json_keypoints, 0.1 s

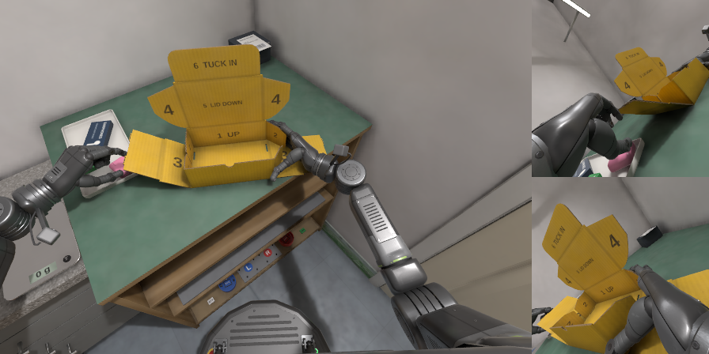R 514 -25 880, -2 98 -17, 99 4 14, 96, tips 15 -37 106, 21 130 107, 4 130 108, -13 131 104, -30 124 85. L 466 327 904, 61 -47 -64, -50 39 -77, 23, tips 15 -21 124, 15 -73 126, 6 -43 74, -10 -40 66, -21 -39 60. Base. Head -2 52. Camera 86 -15 1365, 58 -1 -82, -4 -100 -1
{"right": {"points": [516.0, -142.9, 900.7, 456.7, -27.0, 871.8, 571.5, -22.3, 888.3], "thumb": [14.8, -36.7, 105.6], "index": [21.0, 129.8, 106.9], "middle": [3.9, 130.1, 107.8], "ring": [-12.5, 131.0, 104.5], "little": [-30.0, 123.6, 85.1]}, "left": {"points": [392.4, 383.3, 980.7, 454.9, 335.4, 887.7, 476.3, 318.7, 920.4], "thumb": [15.0, -20.6, 124.1], "index": [15.1, -72.8, 125.6], "middle": [6.0, -43.5, 74.3], "ring": [-9.7, -40.3, 66.3], "little": [-21.4, -38.9, 60.2]}, "base": [0.0, 0.0, 0.000], "head": [-0.036, 0.909]}

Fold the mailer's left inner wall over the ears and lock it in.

{"right": {"points": [515.4, -142.0, 882.9, 455.9, -24.8, 861.2, 571.1, -21.2, 874.7], "thumb": [12.7, -34.8, 107.5], "index": [20.9, 126.0, 109.4], "ring": [-12.8, 131.1, 104.9], "little": [-30.0, 126.6, 80.1]}, "left": {"points": [396.4, 374.1, 983.6, 456.4, 322.9, 890.8, 476.8, 305.3, 923.3], "thumb": [15.2, -20.5, 124.0], "index": [14.8, -73.0, 125.7], "middle": [5.9, -44.3, 74.5], "ring": [-10.2, -40.3, 66.1], "little": [-21.1, -38.2, 59.5]}}
